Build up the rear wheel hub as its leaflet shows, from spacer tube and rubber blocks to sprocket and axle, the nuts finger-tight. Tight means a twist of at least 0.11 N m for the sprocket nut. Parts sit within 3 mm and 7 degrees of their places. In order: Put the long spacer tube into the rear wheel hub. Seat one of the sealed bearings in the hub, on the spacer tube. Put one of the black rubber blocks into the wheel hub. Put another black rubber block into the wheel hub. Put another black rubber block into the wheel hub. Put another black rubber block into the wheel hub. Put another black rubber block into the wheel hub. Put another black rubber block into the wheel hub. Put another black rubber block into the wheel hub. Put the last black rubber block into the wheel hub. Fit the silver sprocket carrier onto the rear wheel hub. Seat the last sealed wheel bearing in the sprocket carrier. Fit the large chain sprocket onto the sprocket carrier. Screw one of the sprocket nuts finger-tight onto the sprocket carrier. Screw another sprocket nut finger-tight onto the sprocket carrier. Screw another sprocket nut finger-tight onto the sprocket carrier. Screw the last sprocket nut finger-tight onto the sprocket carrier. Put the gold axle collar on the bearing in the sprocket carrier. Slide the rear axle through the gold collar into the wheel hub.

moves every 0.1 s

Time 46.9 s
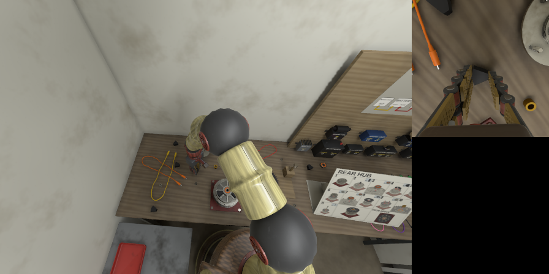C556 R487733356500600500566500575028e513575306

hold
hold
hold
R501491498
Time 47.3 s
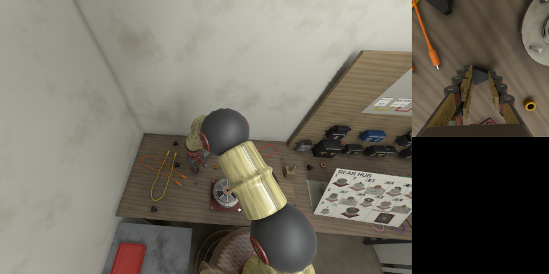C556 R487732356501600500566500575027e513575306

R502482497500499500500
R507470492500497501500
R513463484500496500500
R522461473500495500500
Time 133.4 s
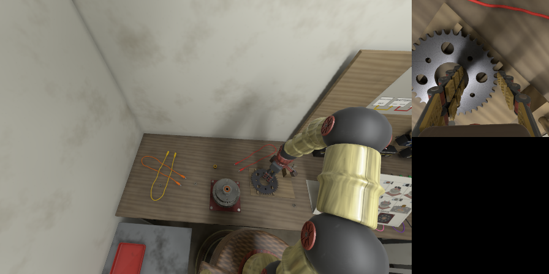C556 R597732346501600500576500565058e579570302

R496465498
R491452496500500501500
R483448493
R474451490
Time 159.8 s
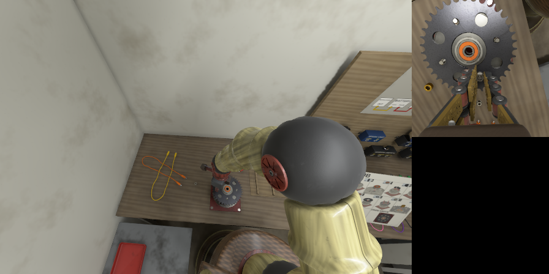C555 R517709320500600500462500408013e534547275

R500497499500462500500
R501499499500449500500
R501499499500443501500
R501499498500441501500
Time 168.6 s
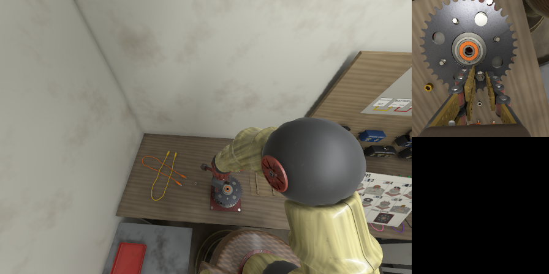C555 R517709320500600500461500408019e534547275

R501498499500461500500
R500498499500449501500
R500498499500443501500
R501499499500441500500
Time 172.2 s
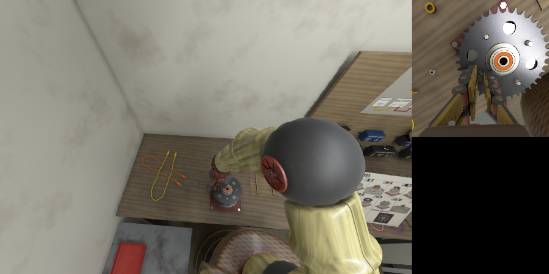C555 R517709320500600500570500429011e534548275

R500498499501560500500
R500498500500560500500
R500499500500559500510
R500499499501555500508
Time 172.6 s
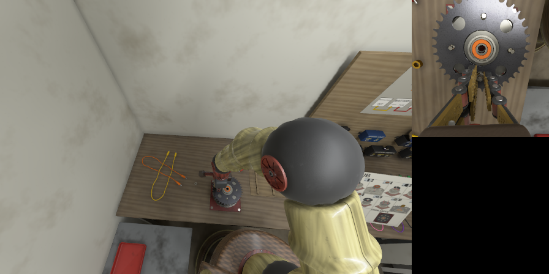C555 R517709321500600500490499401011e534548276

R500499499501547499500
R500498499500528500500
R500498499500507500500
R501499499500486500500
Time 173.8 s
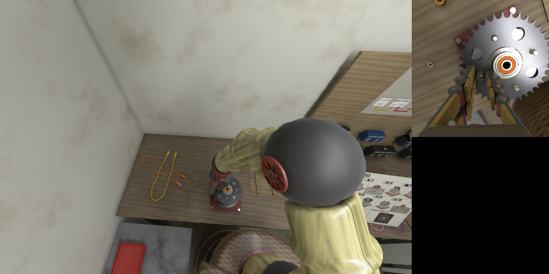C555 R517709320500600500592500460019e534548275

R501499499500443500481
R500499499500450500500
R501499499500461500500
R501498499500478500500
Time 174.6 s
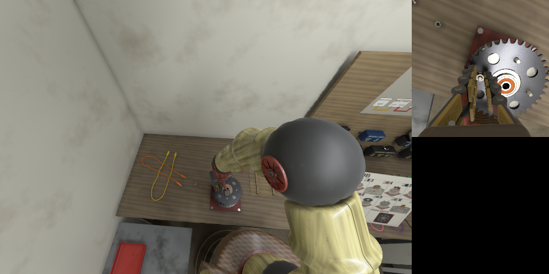C555 R517709321500600500596500529011e534548275

hold
R500498498500516500500
R500498498500533500500
R500498499500545500500
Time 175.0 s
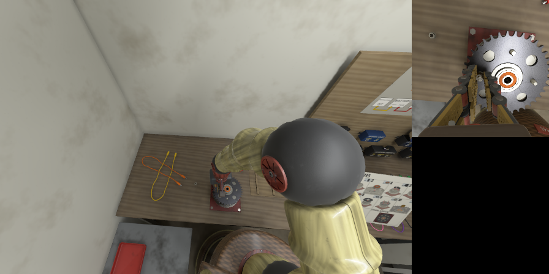C555 R517709320500600500600500497011e534548275

R500498499500553500500
R500498499500557500500
R500498499500558500500
R500498499501558499500
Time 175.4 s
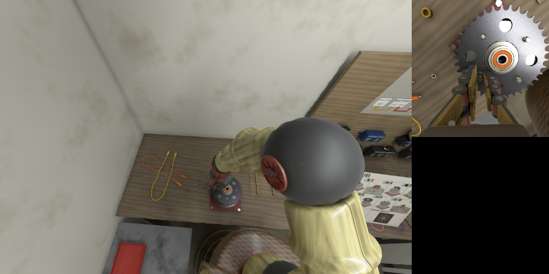C555 R517709320500600500564500423011e534548276

R500497499501556499500
R500497499500549500500
R500497499500539501500
R500497499501523500500
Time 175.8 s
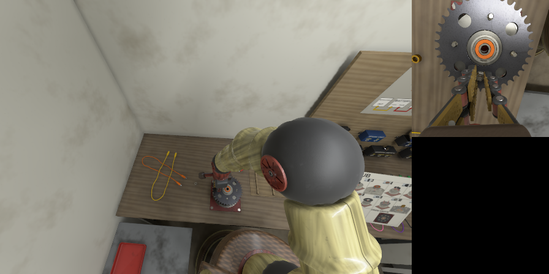C556 R517709320500600499505500400012e534548275

R500497499501509500500
hold
hold
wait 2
R500498499500501500510
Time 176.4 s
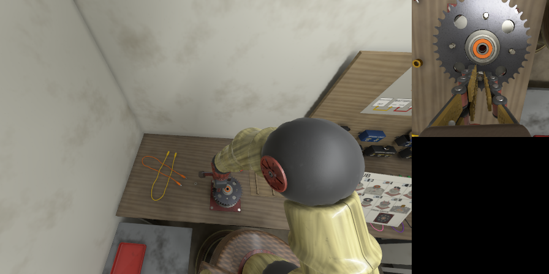C555 R517709320500600500502500400012e534548275

R500498499500501500509
hold
hold
hold
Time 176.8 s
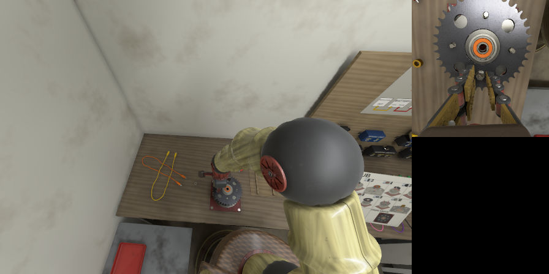C555 R517709321500600500501500400021e534548276

hold
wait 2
R501498498
R501497498500499500505
R501491499500498500500
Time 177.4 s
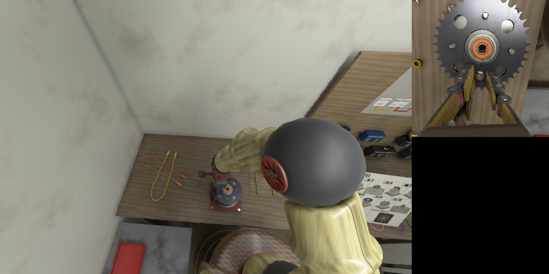C555 R517709320500600500502500400021e534547275

R504484501500497500500
R514479506501494500500
R526480511500489500500
R539487519500485501500
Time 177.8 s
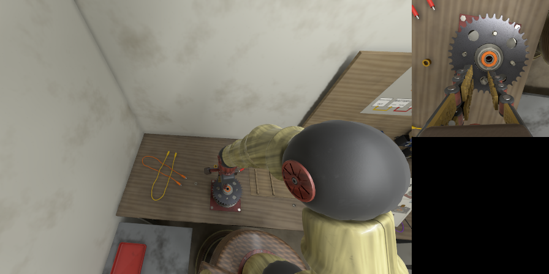C555 R525701325500600500514500401026e539544271

R549495526500482500500
R555502528500480499500
R555506528500480499500
R555509527500480499500
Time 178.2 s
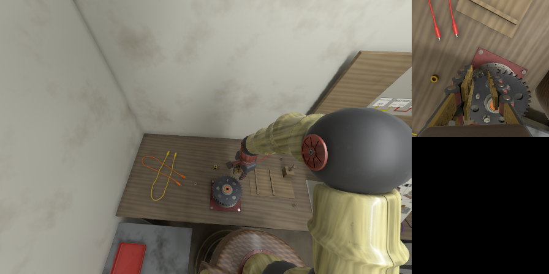C556 R547703336499600499542500409026e548546278

R555510527501480499500
R555511526501480499500
R555512526501480499500
R555514527501480499500
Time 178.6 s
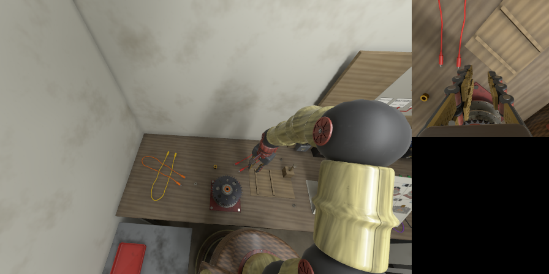C556 R571708348498600499567501426026e560552288

R554514528501480498500
R554515528501480498500
R554515527501480499500
R554516526501480499500
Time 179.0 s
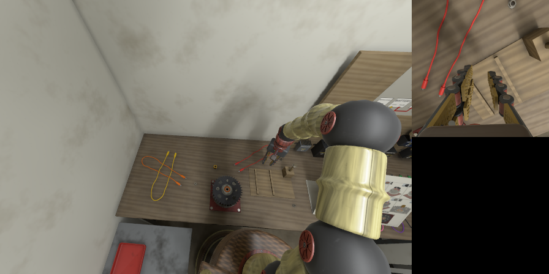C556 R594715360499600499586501449026e572562298

R554517527501480499500
R553519526501480499500
R550519525501481499500
R542519521501484499500
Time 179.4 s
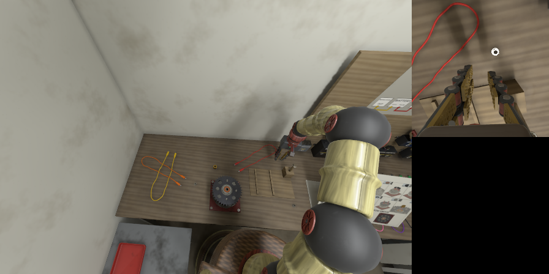C556 R616723371499600499597501475026e585575306

R532517516501488499500
R520514509501493499500
R510511504
R504506501
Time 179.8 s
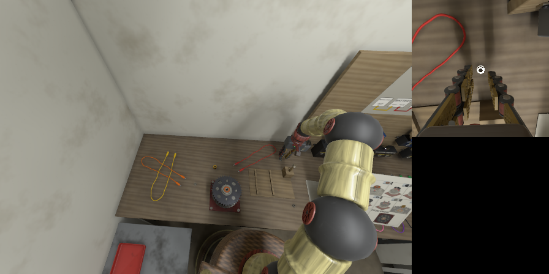C556 R623729375499600499599501484026e591583310

hold
hold
hold
hold
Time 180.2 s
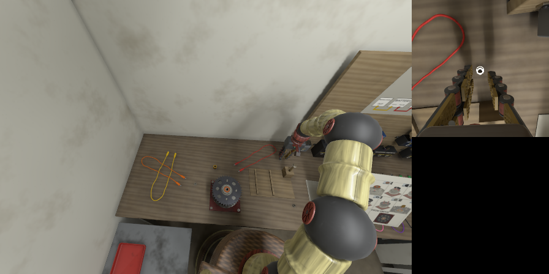C556 R624730375500600500599500484026e591584311

R500506500
R499513500
R499515499500500499500
R500512499
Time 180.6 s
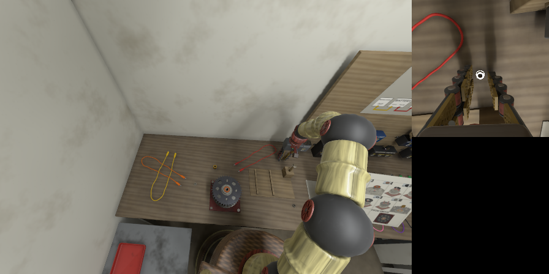C556 R623736375500600500599500484026e592588313

R500506498
hold
R500498499
R499499499500500500474
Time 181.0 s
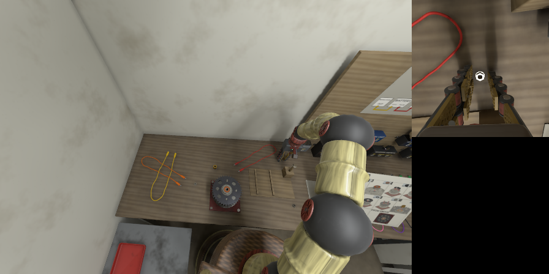C556 R623736375500600500599499484026e592588313

hold
hold
hold
hold
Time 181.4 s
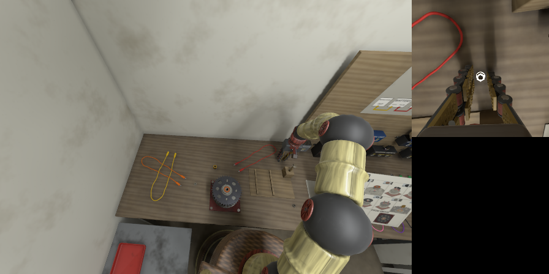C556 R623737375500600500599499484019e592589313

hold
hold
hold
hold
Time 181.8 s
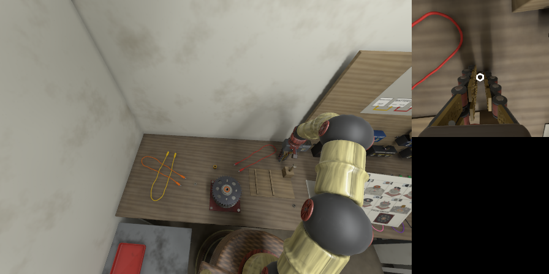C556 R623737375500600500599499484011e592589313

hold
hold
hold
R499491498501496500500
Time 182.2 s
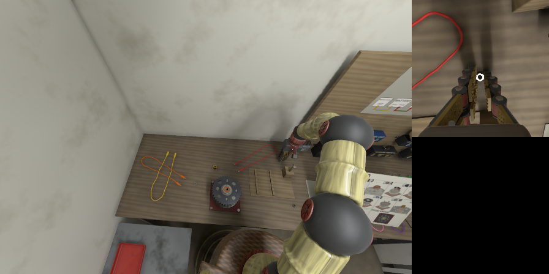C556 R623736375500600500599500484011e592589313

R496483496501490500500
R486474489500478500500
R474470481499465501500
R464469475500457501500
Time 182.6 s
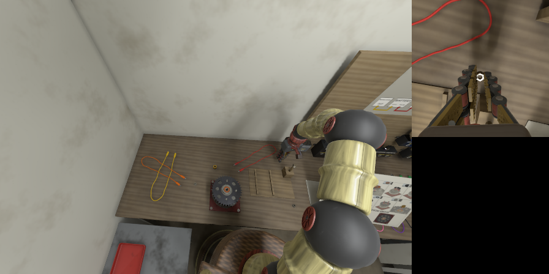C556 R615726370500600501597499524011e587579308

R459471471500453500500
R457474469499452500500
R457476469499451501500
R457478469499451501500
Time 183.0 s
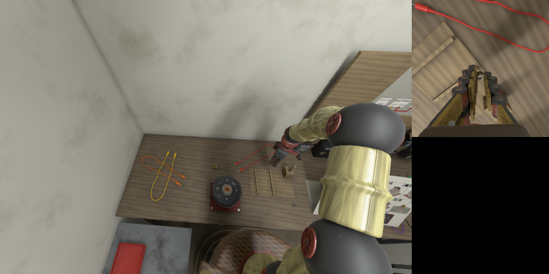C556 R597715357501600501557499582011e576564298

R457478469499451501500
R456478468499451501500
R455478468499451501500
R455479468499452501500
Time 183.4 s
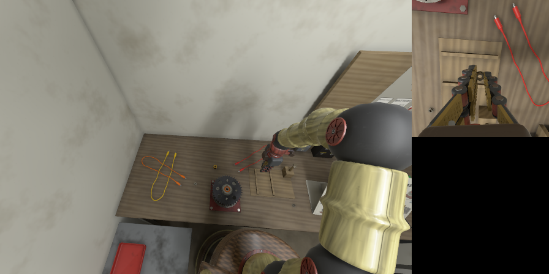C556 R578707344501600501488499599011e565553287

R456480468499452501500
R456481467499451501500
R455482467499451501500
R455483467499451501500
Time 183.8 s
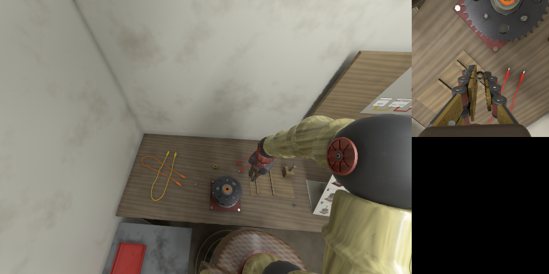C555 R559699331501600501425500566011e555544274

R456485468499452502500
R461489471499458502500
R467494476499466501500
R478500484499480501500
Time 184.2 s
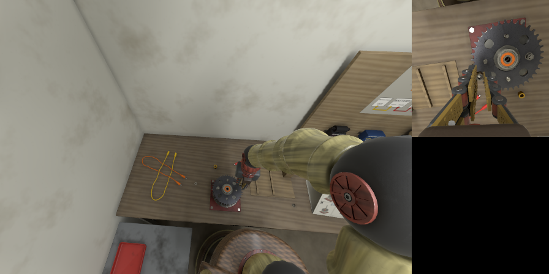C555 R543696320501600501401501515011e548540263

R487504491499492501500
R495503495
hold
hold
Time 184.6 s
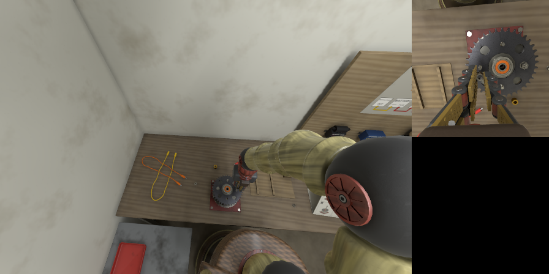C555 R541697318500600500401500512011e547540263

hold
R500499499
hold
hold
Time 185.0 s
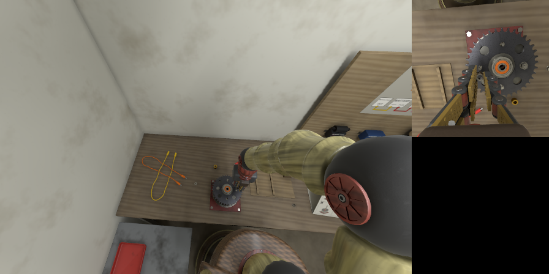C555 R541697318500600500401500512011e547540263

hold
R501506499
R500514498
R500518498
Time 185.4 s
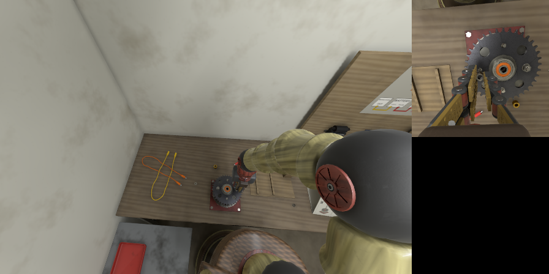C555 R540702318500600499401500512011e546542266

R500517499
R501514499
R501509498
R501504498
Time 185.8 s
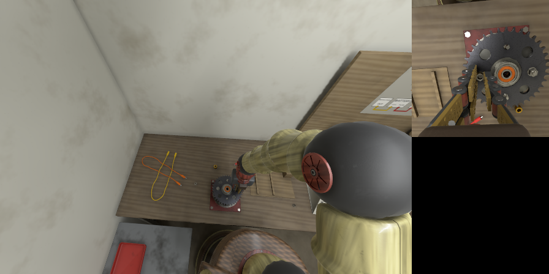C555 R540708318500600500401500512011e546545272

hold
R500499499
hold
R500499499500503501500
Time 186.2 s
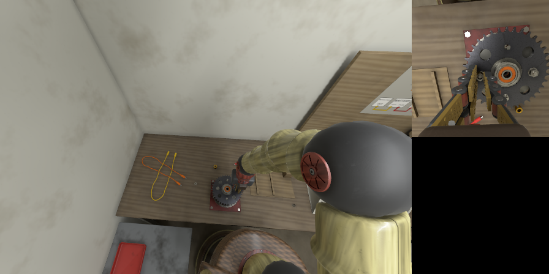C555 R540708318500600500401500512011e546545272

R500499499500516501500
R500499499500532500500
R500499499501545500500
R500499499501554500500
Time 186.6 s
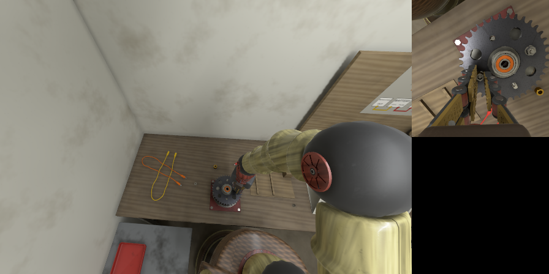C555 R540708318500600500420500561011e546545272

R500499499500558500500
R500499499500559500500
R500499499500559500500
R500499499500558500500
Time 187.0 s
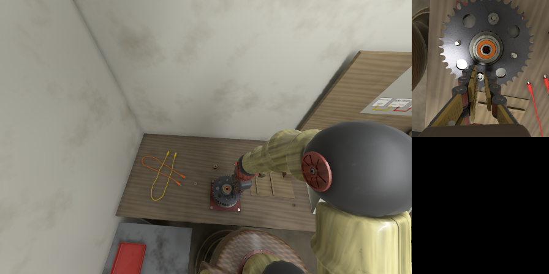C555 R540708318500600500496500600011e546545272

R500499499500558500500
R500499499500559500500
R500499499500559500500
R499499499500559500500
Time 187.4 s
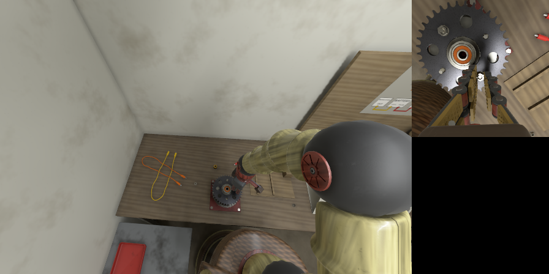C555 R541708318500600500574500568011e546545272

R499499499500559500500
R499498499500559500500
R499498499500559500500
R499498499500559500500
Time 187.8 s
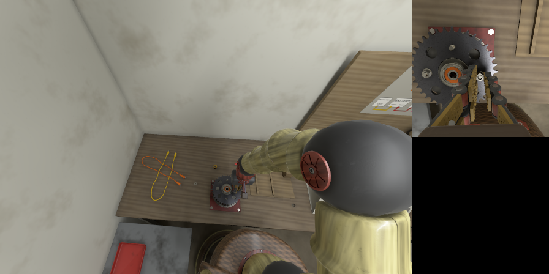C555 R540708318500600500599500486011e545545272

R499498499500559500500
R499498499500558500500
R499498500500558500500
R499498500500559500500
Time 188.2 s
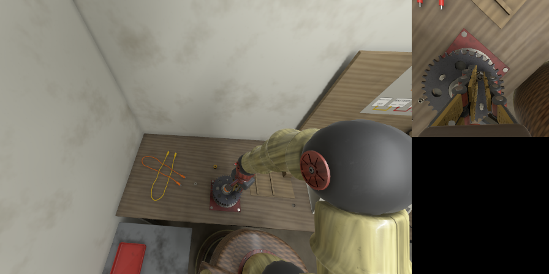C555 R540708318500600500553499415011e545545273

R500498500500559500500
R500498500501559500500
R500498500501559500500
R500498500500559500500
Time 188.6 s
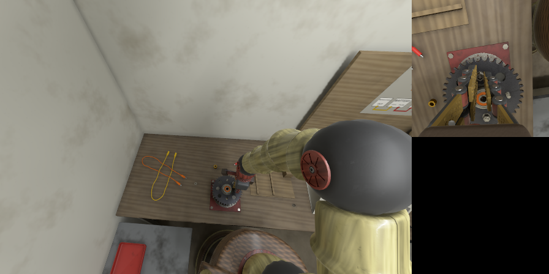C555 R541708318500600500469500405011e546545273

R500498500500559500500
R500498500500557499510
R500498499500550499508
R500498499500540500500
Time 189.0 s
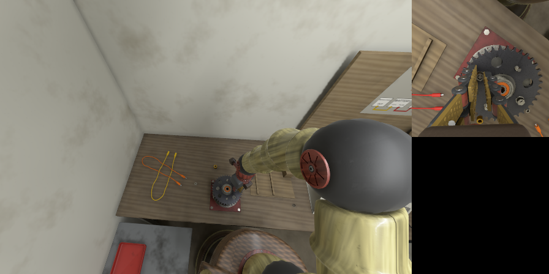C555 R540708318500600499411500455011e546545273

R500497499501523500500
R500496499501505500500
R500497499500485500500
R501498499500468500500
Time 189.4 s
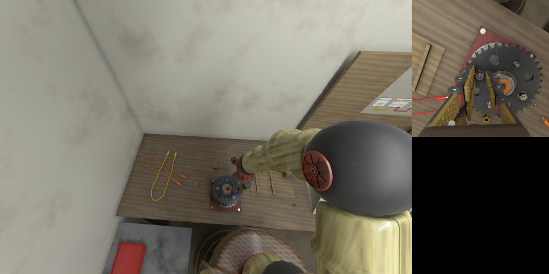C555 R540707318500600500412500453019e546545272

R501499499500454500500
R501499499500446500500
R501499499500443500500
R501498498500442501500
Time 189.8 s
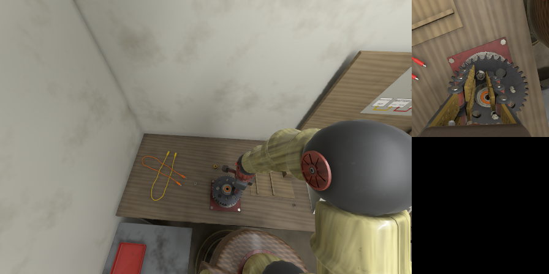C555 R541708318500600500473500404019e546545272

R501498498500442501500
R501498499500442500500
R500499499500441500500
R500499499500441500500
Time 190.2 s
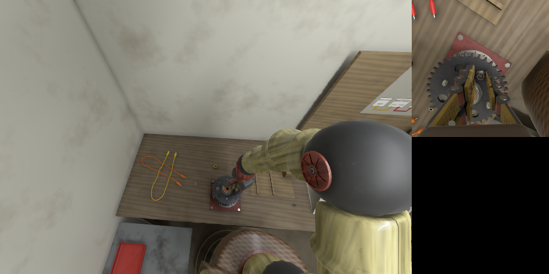C555 R540708318500600500557500418019e546545272

R501499499500442501500
R501498499500442501500
R501498499500442500500
R500498498500442500500
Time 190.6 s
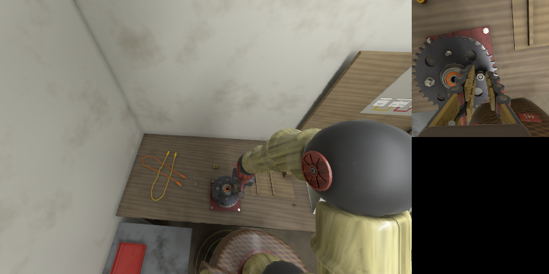C555 R541707318500600500600500490019e546545272

R500499498500442500500
R501499499500442500500
R501499499500441501500
R501498499500441501500
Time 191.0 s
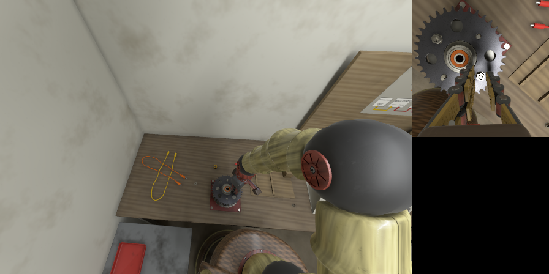C555 R541708318500600500571500570019e546545272

R500498499500442500500
R500499499500442500500
R500499499500442500500
R501499499500442501500
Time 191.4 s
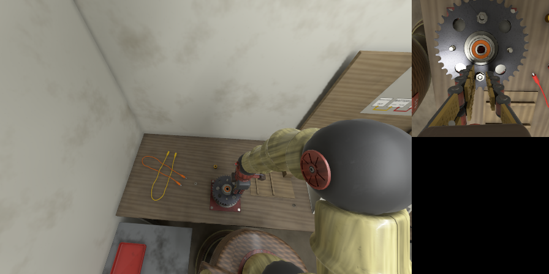C555 R540708318500600500492500600019e546545273

R501499499500442501500
R501499498501442501500
R500499498501441500500
R500499498500443500481
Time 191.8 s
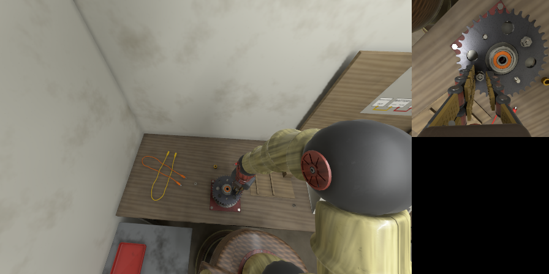C555 R540708318500600500418500558019e546545272

R500499499500450500500
R501499499500460501500
R501499499500477501500
hold
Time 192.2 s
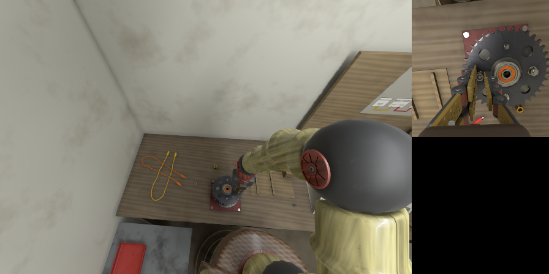C555 R540708318499600500401499514012e546545273

hold
hold
hold
hold
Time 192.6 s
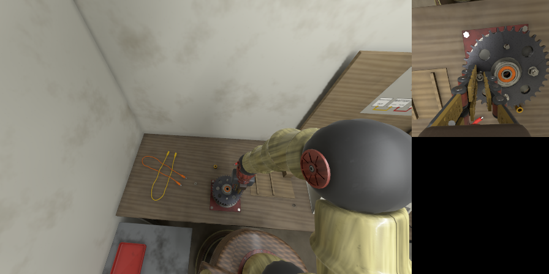C555 R540708318499600500401499514011e546545273

R501499499500516499500
R501499499500533499500
R501499499500545499500
R501499499500553499500
